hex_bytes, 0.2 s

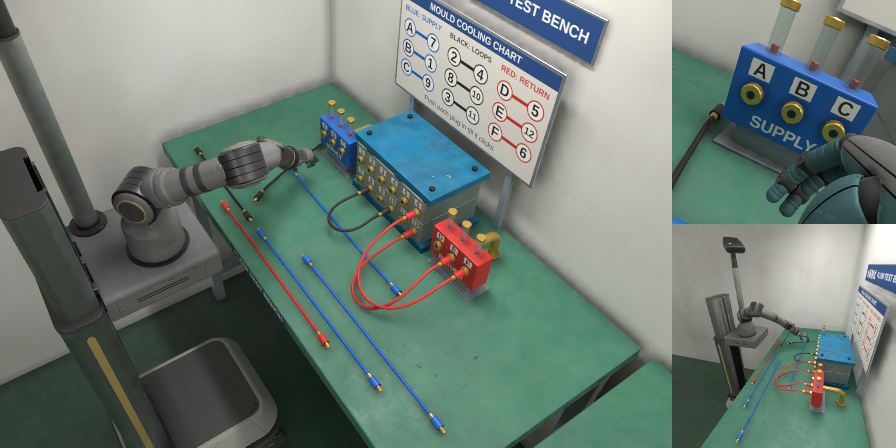R -104 1121 1317, -10 91 40, 89 -10 44, 27, tips 12 19 105, 20 59 105, 5 59 105. Base. Camera 1190, 0 72 69, 100 0 0

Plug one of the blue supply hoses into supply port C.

8797B78EA83482173CAA1800800800800800800800800800800800800
